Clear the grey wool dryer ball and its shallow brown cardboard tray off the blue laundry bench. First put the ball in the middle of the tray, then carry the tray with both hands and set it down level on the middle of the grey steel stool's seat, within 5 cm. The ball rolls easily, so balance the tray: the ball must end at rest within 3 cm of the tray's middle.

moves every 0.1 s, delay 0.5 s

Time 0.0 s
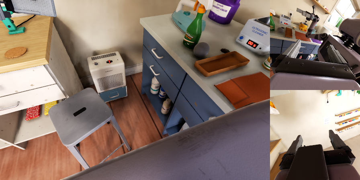C550 R551511339439508579420495440094e607576292 L460519304599506489491469405094e390562257 E479550

hold
R502505503497502499500
R506512508493505498500
R511522514488508497500
R516531519483511495500
R518536522480514494500
R519536522479515494500
R519536521480514494500
R519536520480514494500
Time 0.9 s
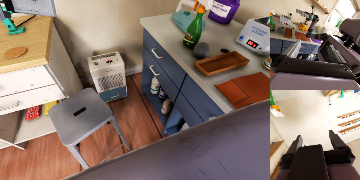C550 R554516343445517582416491446094e609574291 L460519304599506489491469405094e390562257 E479550

R518537520479514494500
R518537520479514494500e510473501
R519538520480514494500e505476505
R519540520480514494500e499483510
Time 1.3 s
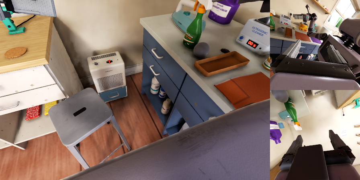C550 R562532352465546582406486468094e615567288 L460519304599506489492469405094e390562257 E479550

R518543520480513494500e491494516
R515545520482512495500e483506520
R511541517485510496500
R508532514489508496500
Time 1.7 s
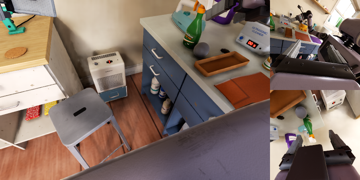C550 R570549361487572568401489493094e619557289 L460519304599506489492469405094e390562257 E479550

R504519508494505498500
hold
R500501500
hold
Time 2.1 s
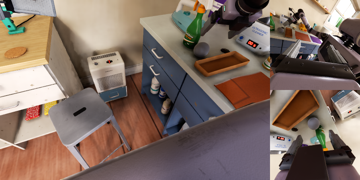C550 R577567369503588547401497513094e613557296 L460518304599506489492469405094e390562257 E479550

hold
R499502502500498499500
R499505505500495499500
R499512509500491500500
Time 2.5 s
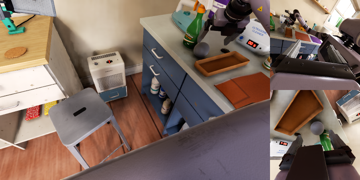C550 R578572371507591542402500518094e611559298 L460518304599506489492469405094e390562257 E479550

R498519513500488500500
R498525515500489500500
R498530517500493500500
R500530515
R500527513
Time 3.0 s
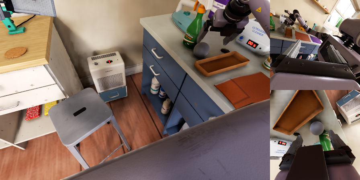C550 R578573372506590542401500513094e611559298 L460518304599506489491469405094e391562257 E479550

R500520510
R499515507
R500509504
hold
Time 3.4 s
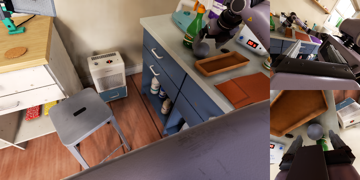C550 R577586380500591542400500499094e610563298 L460518304599506489492469405094e390562257 E479550

R500500500
R500500500500500500460
R500500500
hold
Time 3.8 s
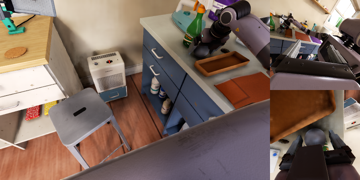C550 R577593383500591542400500499094e608565298 L460518304599506489492469405094e390562257 E479550

hold
hold
hold
hold
hold
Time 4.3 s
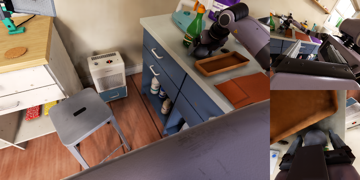C550 R577593383500591542400500499092e608565298 L460518304599506489491469405094e390562257 E479550

hold
hold
hold
R500491498
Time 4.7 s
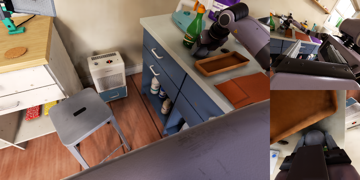C550 R577593383500591542400500499060e608565298 L460518304599506489491469405094e390562257 E479550

R501482495500499500497
R507474489500498500500
R513473483500496500500
R522481477500494500500
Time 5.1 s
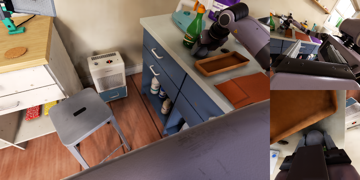C550 R577593383500591542400500499056e608565298 L460518304599506489491469405094e390562257 E479550

R527491475500493500500
R523497480500494500500
R516500487500495500500e520469477
R511500490500496500500e516456481
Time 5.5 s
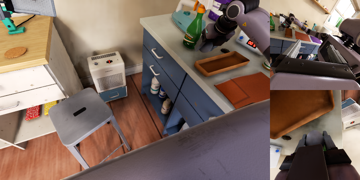C550 R580584379499591542400500496055e612561296 L460518304599506489491469405094e390562257 E479550

R508499491500495500500e511433482
R509500491e503424484
R510505492500498500500e498449488
R509508493
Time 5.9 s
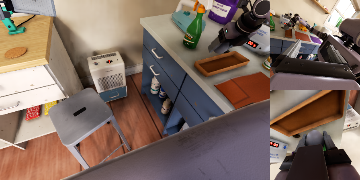C550 R590582370495591542401500487055e624549284 L460518304599506489491469405094e390562257 E479550

R505506496
hold
hold
hold
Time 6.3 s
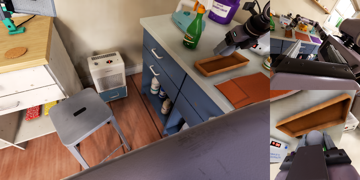C550 R594583366493591542402501483055e626523277 L460519304599506489491470405094e391562257 E479550

R500506500
R500511499500499500500
R500515499
R501514499500500500500
R501512499
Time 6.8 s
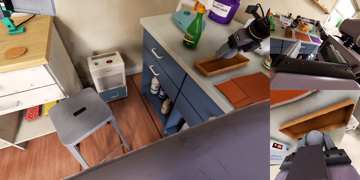C550 R595584365493591542402500482055e626521276 L460518304599506489491469405094e390562257 E479550

R500509499500500500527
hold
hold
hold
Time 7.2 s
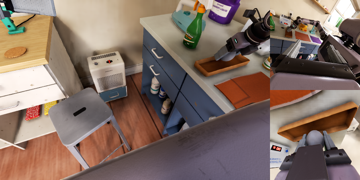C550 R595589365492591541402500481055e626523276 L460518304599506489491469405094e390562257 E479550

hold
hold
hold
R501489499 L509507501501498502460
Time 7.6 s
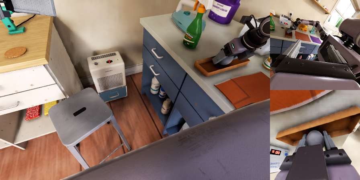C550 R595592364492591542402500482080e626523277 L460518304599506489491469405094e390562257 E479550

R502475497500500500493 L519515503501496505460
R506461497500499500500 L530523505502494507460
R513457498500497500466 L538530506503492509500
R529471504500493500500 L542533507503491510500
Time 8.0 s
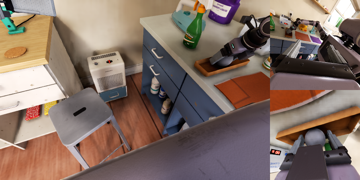C550 R595592364492591542402500482082e626523277 L460518304599506489491469405094e390562257 E479550

R544490510500490500469 L541533507503491510461
R549506514500490500500 L541533508503491510500
R545512513500492500500 L540532508503491510500
R535515509 L535528506502492509500
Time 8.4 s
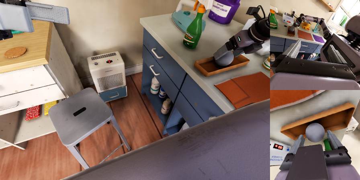C550 R597579363492591542402500481079e626516273 L470526306599515496500472404089e392564257 E479550

R524514507 L530524505502493507500
R512509503 L522518504502495505500
R504503501500500499500 L515513503501496504500
L507506502
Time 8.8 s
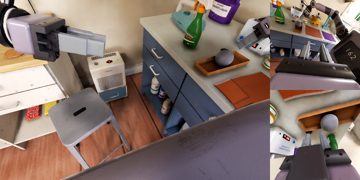C550 R615576368486590540405500468033e627523274 L488540309595529510517477404034e395564260 E479550

L503502500
hold
L500500500
R500501500
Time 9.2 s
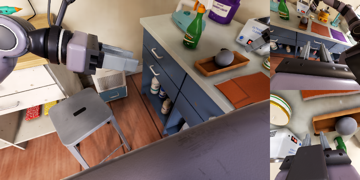C550 R624581370485591540406499465033e627528276 L500550311591538519527482405034e398563263 E479550

R499508502
R498517504
R498522505
R498522504
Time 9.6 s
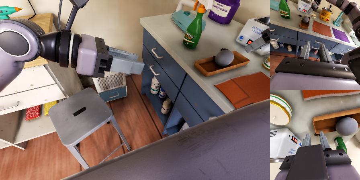C550 R624581370485591540406500465033e627528276 L501551311590539520529483406034e399563263 E479550

R498518503
R498514503
R499507502
hold
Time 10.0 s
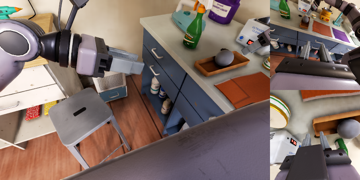C550 R623587371485591540406500465033e627531278 L501551311590539520529482406034e399563263 E479550

hold
R500500500500500500466
R500500500
hold
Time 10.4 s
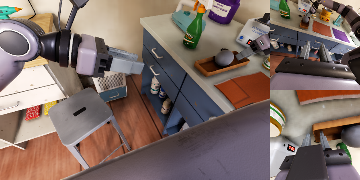C550 R622593372485591540406500465033e627535279 L501551311590539520529482406034e399563263 E479550

hold
hold
hold
hold
hold
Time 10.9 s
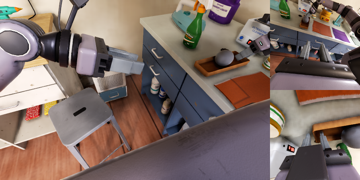C550 R623593372485591540406500465013e627535279 L501551311590539520529483406034e399563263 E479550

R498501499 L504504501501499502500
R494501498500499500500 L510508501501498503500
R489501496 L516512502501497504500
R484501495500498500500 L520516504501496505500
R480501494500497500500 L522517504502495505500
R476501493500497500500 L522517504502495505500
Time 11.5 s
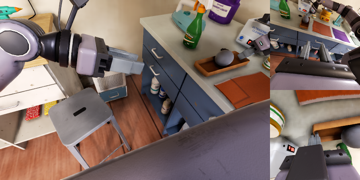C550 R622593372485591540406500465002e627534279 L502552311589540521529483406034e399563264 E479550

R473501491500497500500 L521517504501496505500
R471501490500496500500 L522518505501496505500
R470501490500496500500 L522518505502495505500
R469501490500496500500 L522517505502495505500
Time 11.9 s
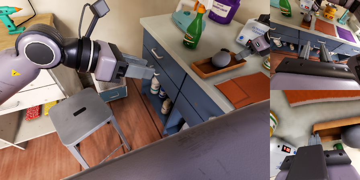C550 R616593370484591539407500463002e627531277 L510558312585545526535487407034e404561267 E479550

R469501490500496500500 L521516506501496505500
R470501491500496500500 L521517507501497504500
R472501491500496500500 L520517508501497504500
R474501492500496500500 L520517509501497504500
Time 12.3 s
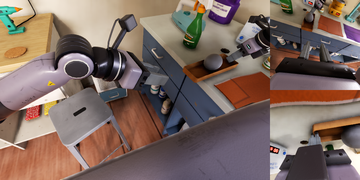C550 R604593366482591539409500458002e627526276 L520566314580551533542492410034e412561272 E479550

R478501493500497500500 L518515508501497503500
R482501494500498501500 L514512507501498502500
R487502496 L510509505500498501500
R491502498500499500500 L508506504500499501500
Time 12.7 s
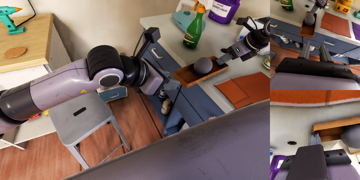C550 R591593362480591538412500453002e627525276 L529573317574555538547497412034e422562275 E479550

L504504502
hold
L500500500
hold
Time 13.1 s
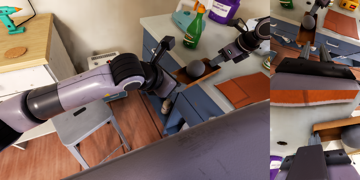C550 R583593359479590537413500450002e627526277 L535579320571558541550499413034e429563276 E479550

L501500501
L504503504500499500500
L509507508
L514513510
L515516511
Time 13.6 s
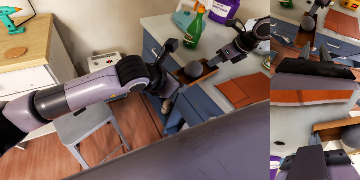C550 R582593359479591537414500450002e627526277 L537580321571558541550500414034e431563276 E479550

L513516509501499499500
L511514507
L508511505500500500500
L505507504
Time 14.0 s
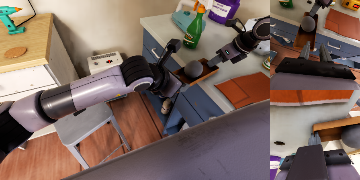C550 R582593359479591537414500450002e627526277 L540583324570558541551500414034e435564276 E479550

L502504502
L501502500
hold
L500500500500500500466
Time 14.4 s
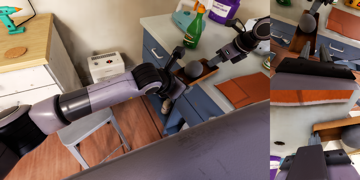C550 R582593359479591537414500450002e627526277 L545589327570557542551500414034e440566276 E479550

hold
hold
hold
hold
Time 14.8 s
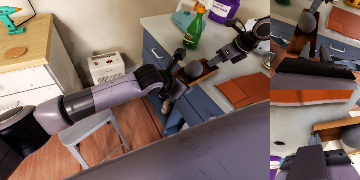C550 R582593359479591537414500450002e627526277 L546590327570557542551500414034e441566276 E479550

hold
hold
hold
hold
hold
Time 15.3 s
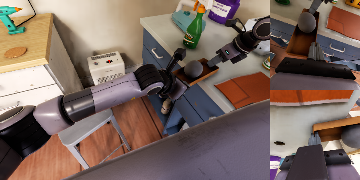C550 R582593359479591537414500450002e627526277 L546590327570557542551500414002e441566276 E479550

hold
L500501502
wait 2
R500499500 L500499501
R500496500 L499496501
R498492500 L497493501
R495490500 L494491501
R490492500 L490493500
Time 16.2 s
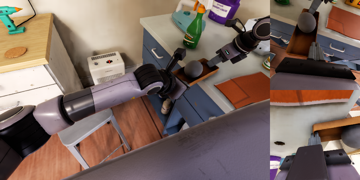C550 R582593359479591537413500450002e627527277 L546590327571557542551500414002e441566276 E479550

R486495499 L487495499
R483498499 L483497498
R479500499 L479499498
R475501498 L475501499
